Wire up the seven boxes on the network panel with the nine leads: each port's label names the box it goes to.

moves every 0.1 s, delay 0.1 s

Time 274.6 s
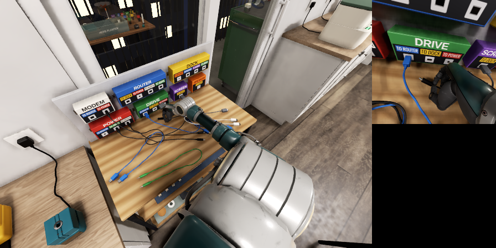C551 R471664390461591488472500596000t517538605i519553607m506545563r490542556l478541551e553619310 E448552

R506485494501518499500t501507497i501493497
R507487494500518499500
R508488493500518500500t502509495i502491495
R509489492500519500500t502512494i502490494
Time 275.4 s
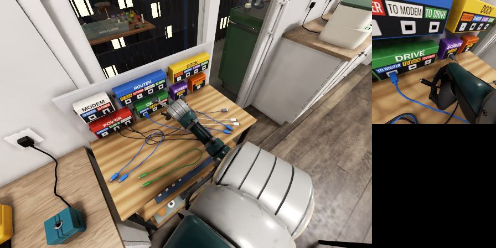C551 R478653386461592511526500597000t517538606i520553608m506546563r490543556l478542551e546630297 E448552

R513498496500518499500t503515491i503486491
R512501499500519499500t502511494i502490494m500500499
R509505503500519499500t501508496i501493496
R504507507500518499500
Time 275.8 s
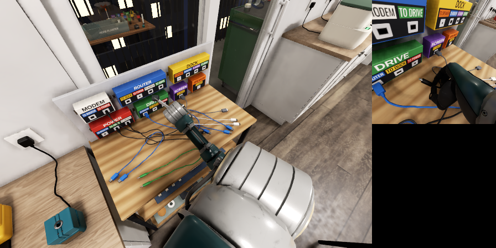C551 R483652385466592521552500585000t517538606i519553608m506546563r490543556l478542551e539633293 E448552

R499507509500516499500
R494505511501514500500r500501500
R491505513501510500500e479497512
R491504513500505499500e485495514
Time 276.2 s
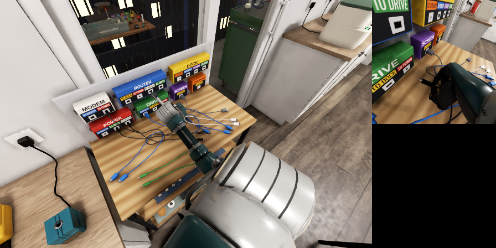C551 R484655390472592529571499570000t517538607i519553608m506546562r490543556l478542551e529634294 E448552

R492502512e489495513
R493500509
R495499505
R498499502
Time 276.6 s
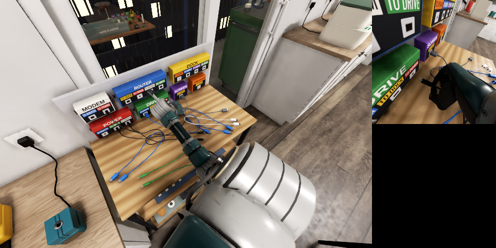C551 R480656396474592530574499567000t517538607i519553608m506546562r490543556l478542551e523632299 E448552

R499499500
hold
hold
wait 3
R499499501498504499500
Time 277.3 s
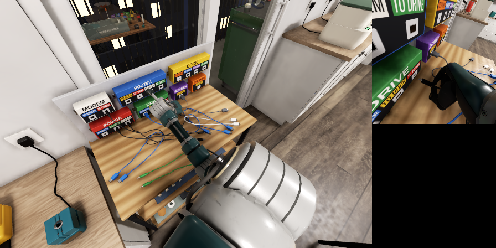C551 R480656397474592530574499567000t517538607i519553608m506546562r490543556l478542551e523632299 E448552

R497500503496508497500
R496500503495509497500
R497500502495508497500
R499499502496506497500
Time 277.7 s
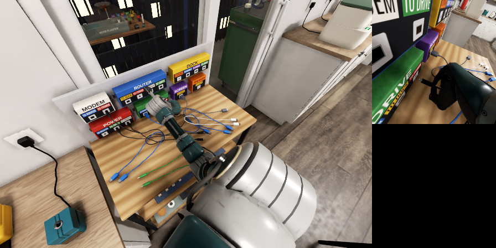C551 R479657398480594527581500559000t517538607i519553608m506546562r490543556l478542551e515630304 E448552

R499499501498504498500
hold
R500500499
hold
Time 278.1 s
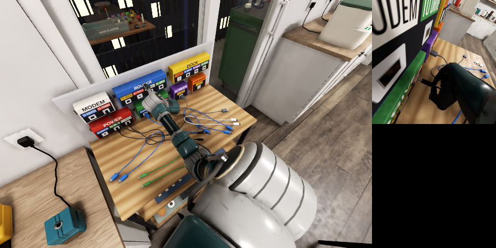C551 R479657399484595525584500555000t517538607i519553608m506546562r490543556l478542551e513628305 E448552

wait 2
R500499499
R499498500
R499498501
R499499501
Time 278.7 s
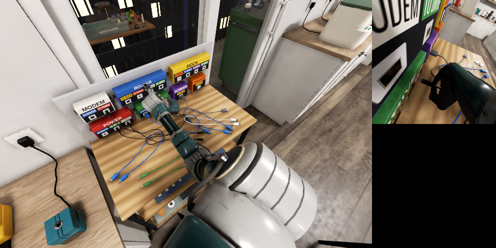C551 R478657399484595525584500555000t517538607i519553608m506546562r490543556l478542551e513628305 E448552

R498499501
R498498501
hold
R499499501
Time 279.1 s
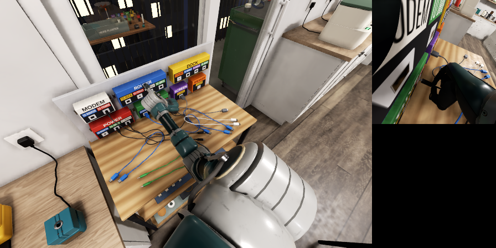C551 R478657400484595525584500555000t516538607i519553608m506546562r490543556l478542551e512628306 E448552

R498499501t502510495i502491495m500500501
Rt502511494i502490494
R500499498t503514492i503487491
hold
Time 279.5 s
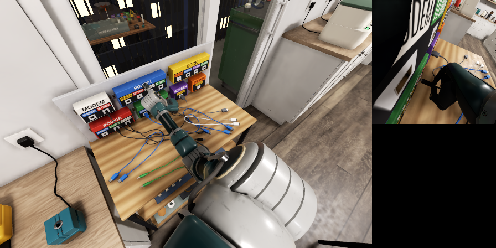C551 R477657401484595525584500555000t516538607i519553608m506546563r490543556l478542551e511628307 E448552

R500499499
hold
hold
hold
R499497499502500502500t503515491i503486490
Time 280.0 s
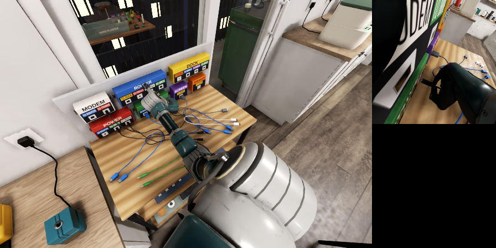C551 R477657400484595525584500555000t516538607i519553608m506546563r490543556l478542551e512628307 E448552

R498495499503500503500t503516490i503485489
R498494499504500503500
R497493500504500503500
R497495500503500502500
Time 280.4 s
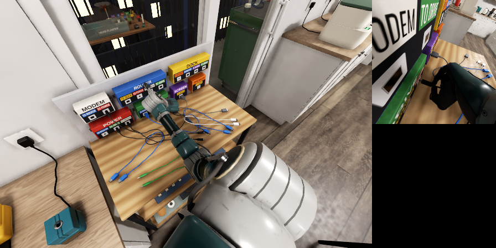C551 R477656400480593530584500554000t516538607i519553608m506546563r490543556l478542551e512629305 E448552

hold
R497496501
R497496501
hold
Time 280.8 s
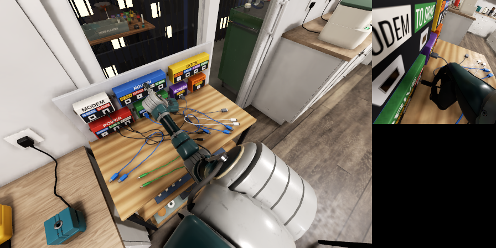C551 R477655401480593530584500554000t516538607i519553608m506546563r490543556l478542551e512629305 E448552

hold
hold
hold
hold
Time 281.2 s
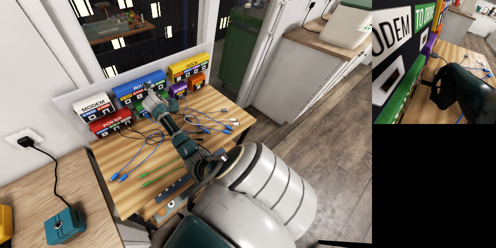C551 R477655401480593530584500554000t516538607i519553608m506546563r490543556l478542551e512629305 E448552

hold
hold
hold
hold
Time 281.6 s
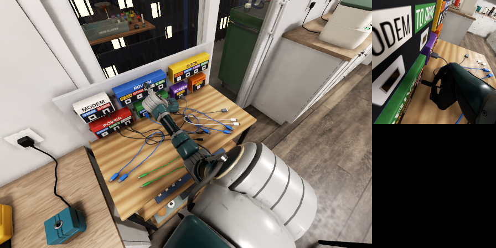C551 R477655401480593530584500554000t516538607i519553608m506546563r490543556l478542551e512629305 E448552

hold
hold
hold
hold
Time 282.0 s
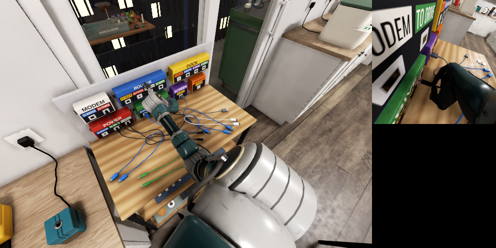C551 R477655401480593530584500554000t516538607i519553608m506546563r490543556l478542551e512629305 E448552

hold
hold
R496497501502503501500t505519488i504482487
R496497501503507502500t505521486i505480485
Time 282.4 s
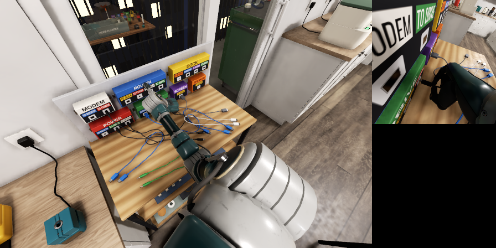C551 R477655401480593532585500553000t516538607i519553609m506546563r490543556l478542551e512629305 E448552

R495497502503505502500t505522485i505480484
R495496503503501502500i505479484
R495496505
R494496506502498501500
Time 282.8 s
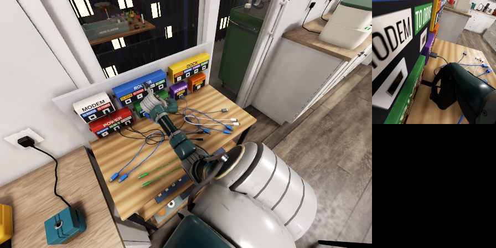C551 R476656402480592535587501549000t515539607i519553609m506546563r490543556l478542551e510629305 E448552

R493495506503497501500
R493496505
R492496507502498502500
R491496508503498502500
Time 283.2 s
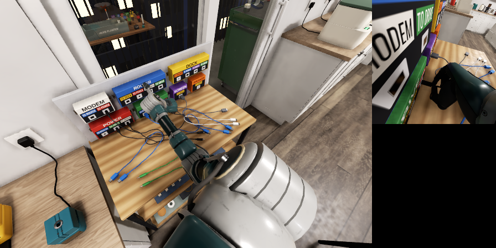C551 R475656403478591536586501551000t515539607i519553609m506546563r490543556l478542551e510629305 E448552

R491496508
R490496508
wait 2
R492496506t505519487i504481486
R494496504t505517489i504482488
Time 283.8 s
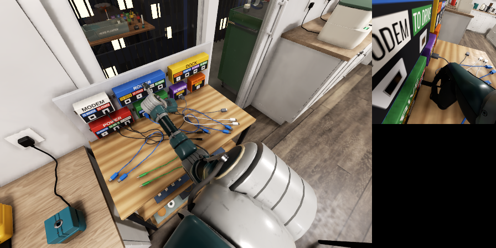C551 R475656403478590537586500551000t515539607i519553609m506546563r490543556l478542551e510629306 E448552

R495496502t505516490i504484489
R496496500t504515491i503485490
R497496498t504514491
R499496496i503486491
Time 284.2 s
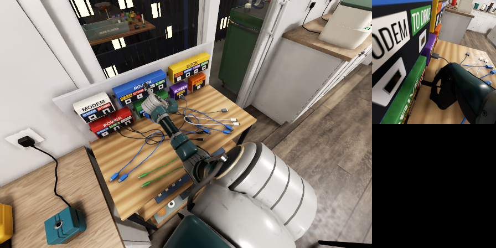C551 R476655402477590537586500551000t515539607i519553609m506546563r490543556l478542551e512630303 E448552

R499497496t504513492
Rt503513492
hold
hold
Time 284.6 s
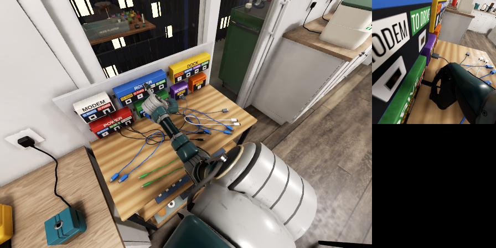C551 R476655401477590537586500552000t516539607i519554609m506546563r490543556l478542551e512630302 E448552

Rt503511493i503489492m500499501l500500501
Rt502503497i501497495m500499504r500500503l500500503
Rt502494500i500507498m500499508r501496506l501498506
Rt501491500i499510499m500499509r500497508l501498507
Rt500490500i499511500
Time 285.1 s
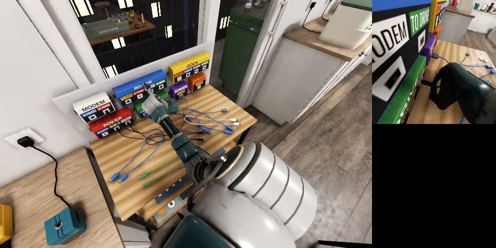C551 R476655401477590537586500552000t518536607i519557607m506544569r490541561l478540555e513630302 E448552

R500499499t500495499i499505500m500499503r500501503l501499503
Rt500499500m500500502r500500502
hold
hold
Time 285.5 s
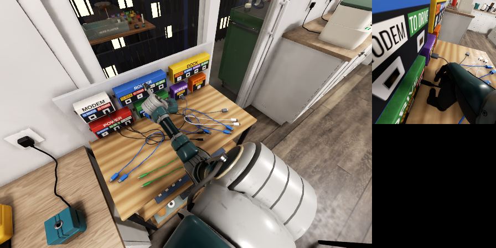C551 R476655401477590537586500552010t518530607i518565607m506543574r490540566l479539560e513630302 E448552

hold
R501498499
hold
R502494495
R504489490
R507486480500497500500
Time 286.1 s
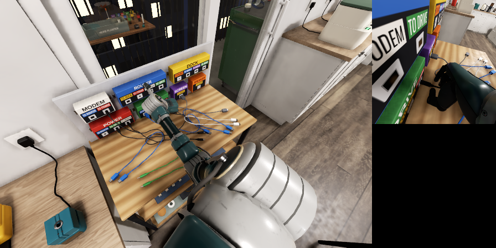C551 R476653400477590537586500552010t518530607i518565607m506543574r490540566l479539560e513631301 E448552

R508486469500492500500e523509483
R507487462500488501500e530511478
R505490460500484501500
R502493459500482500500
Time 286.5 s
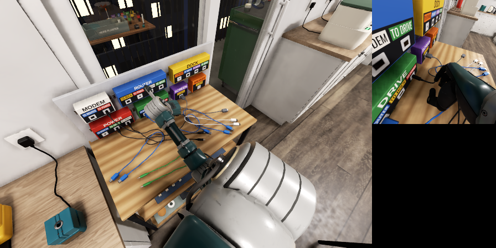C551 R479647386471590534578501563010t518530607i518565607m506543574r490540566l479539560e525635292 E448552

R500495460500481500500
R499496460500481501500
R498497460500481501500e535499479
R497497460500481501500e535496481
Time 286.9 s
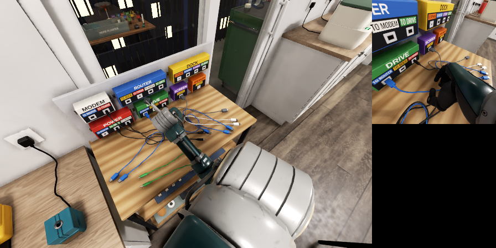C551 R478645369463589525557501582010t518530607i518565607m506543574r490540566l479539560e539636281 E448552

R497498460500481501500e534495482
R496499460500481501500e533494483
R495500460500481501500e532492484
R494501461500481501500e531489485
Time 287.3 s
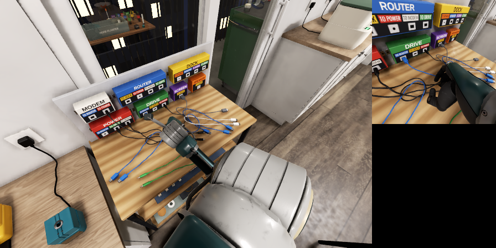C551 R476645351456589513531501595010t518530607i518565607m506543574r490540566l479539560e552633273 E448552

R494502461500481501500e530488488
R494503461500481501500e529487490
R493504461500481500500e528486493
R492506461500481500500
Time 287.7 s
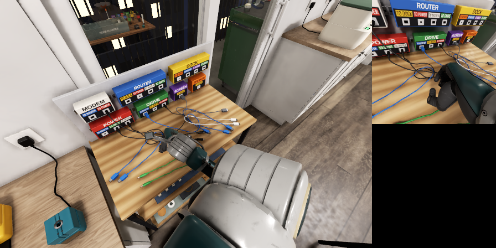C551 R472646334454589500503501600010t518530607i518565607m506543574r490540566l479539560e564628268 E448552

R492507462499481501500
R492510463499482501500
R492513465499482501500
R493516471500483501500
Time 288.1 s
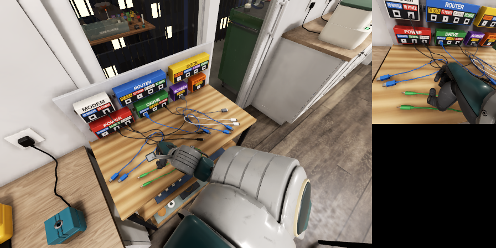C551 R469650317455588487475502597010t518530607i518565607m506543574r490540566l479539560e573623267 E448552

R495518479500486501500
R496518487499490501500
R497517493499494500500
R498514497500497500500e503497506
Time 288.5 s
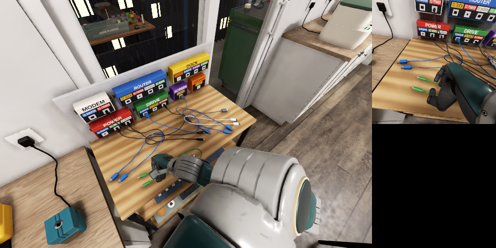C551 R467658309457588478457502590010t518530607i518565607m506543574r490540566l479539560e576620270 E448552

R499510498
R500506499
R500503499
hold
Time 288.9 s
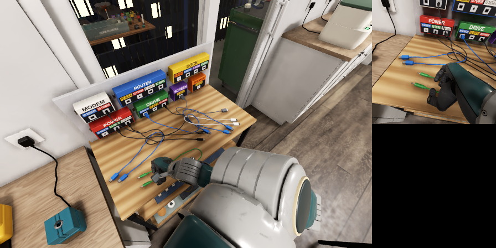C551 R467662309458588477456502590010t518530607i518565607m506543574r490540566l479539560e577619270 E448552

hold
R499500500
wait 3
R499500499t500502500i500498501
R497500498t500502499i500498500
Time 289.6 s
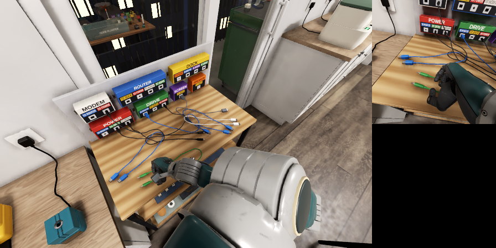C551 R467662309458588477456502590009t518530607i518564608m506543574r490540566l479539560e577619270 E448552

R496501497501499500500t500502500
R495502496t500502499i501497499m500500499
R495502496t500499500i500499500m499500500
R495502496t500501499i500498499m499500500
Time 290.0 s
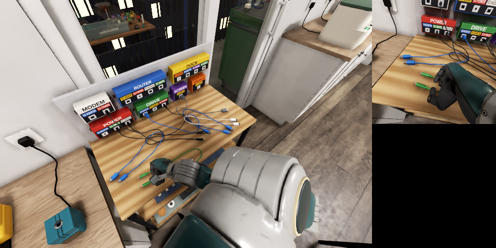C551 R465662307458588478455501589006t518532606i518562607m506543574r490540566l479539560e575621269 E448552

R495503496t500499500i500500501m500500501
R495503496t500500501
R495503497501499500500t500500501
R496503497
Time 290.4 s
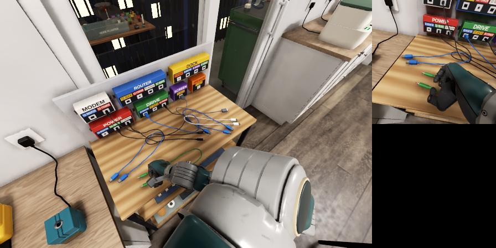C551 R463664306458588478455501589006t518532606i518562608m506543575r490540566l479539560e574622268 E448552

R496504497
R496504497
R497505498
R498505498501499499500
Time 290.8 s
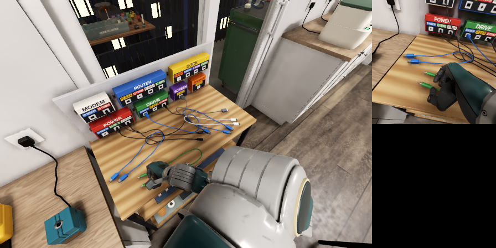C551 R462665305458588478454500589006t518532607i518562608m506543575r490540566l479539560e572623268 E448552

R498505498
R499505499
R499505499
R499504499
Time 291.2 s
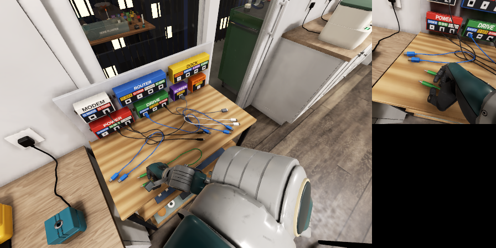C551 R461668305459589478453500588006t518532607i518562608m506543575r490540566l479539560e571624267 E448552

R500504499
R500504499
R500503499
R499503500
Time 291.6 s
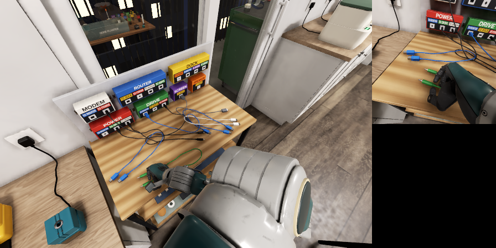C551 R461669305459589478453500588006t518532607i518562608m506543575r490540566l479539560e571624267 E448552

R499500499
Ri499500500
hold
hold
R500500500
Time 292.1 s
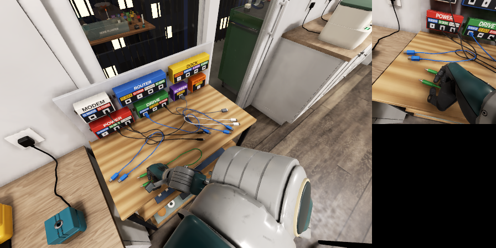C551 R461669305459589478453500588006t518532607i518562608m506543575r490540566l479539560e571624267 E448552

hold
Rt500504500i501496500
Rt500505500i501495500
Ri501495500
Ri500495500
Ri500495500
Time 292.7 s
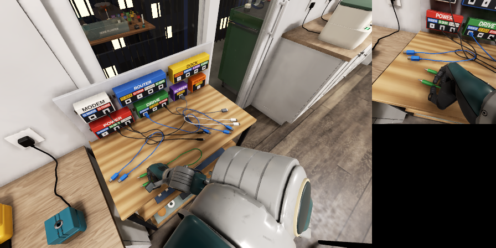C551 R461669305459589478453500588000t518536607i519557608m506543575r490540566l479539560e571624267 E448552

Rt500498499i500498499m500500499
R499501499t501505495i502494495m500500497r500500498l500501498
Rt501512492i502489492m500500497r500500497l500500497
R499501499t501515491i502488491m500500497r500500497l501500497
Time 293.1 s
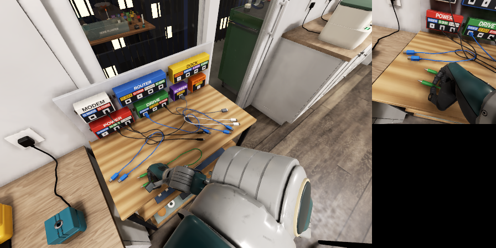C551 R461669305459589478453500588000t518535606i520555608m506543573r490540565l479539558e571624267 E448552

R500502499t501511495i500490495m500500497r500500497l501500497
Rt501505499i498494498m500500497r500500497
R500502500m500500497r500500497l500500498
Rt502507497i500492495m500500497r500501497l500500498
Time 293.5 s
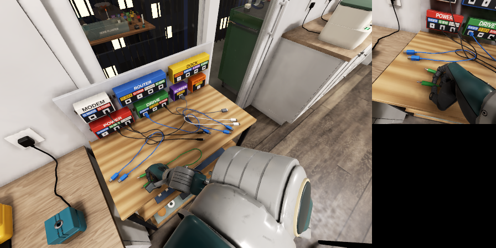C551 R461670305459589478453500588000t516538605i519554607m506543569r490540561l479539555e571624267 E448552

R500503499t502509495i502490494m500500497l500501498
Rt502511495i502489494m500500497r500501498l500501498
Rt502512494i502487493m500500497r500501498l500501498
Rt503514493i502486491m500501498
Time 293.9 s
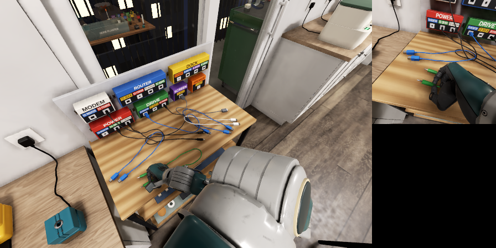C551 R461670305459589478453500588000t517538605i520553607m506543565r490541558l479540553e571624267 E448552

Rr500501499l500501499
Rm500501499r499501499
R500499499r499501499
R501490501
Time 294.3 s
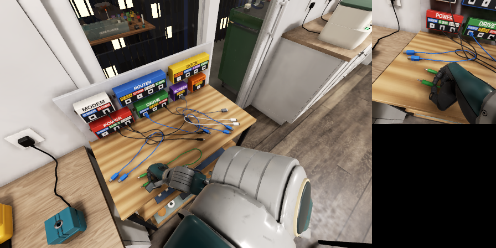C551 R461670305459589478453500588000t517538605i519553607m506544563r490542557l478541551e571624267 E448552

R505480507500503500500
R513475517500508500500i503487492r500501499
R521475527500512500500t502509495i501491495l500501499
R527480535501515499500t502507497i501494497
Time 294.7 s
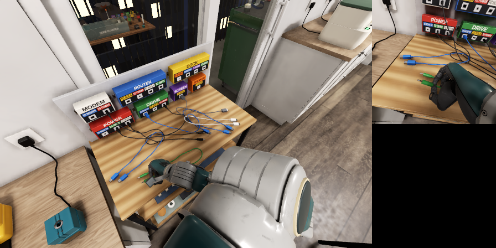C551 R465661311457589481461500592000t517538605i519552607m506545563r490543556l478541551e574622267 E448552

R530485539501517498500i501493496
R531489541500517499500t502509496i500491495e506495500
R531492542500517499500t502511494i501490493e505496503
R531495542501517498500t502508496i500492495e502498503
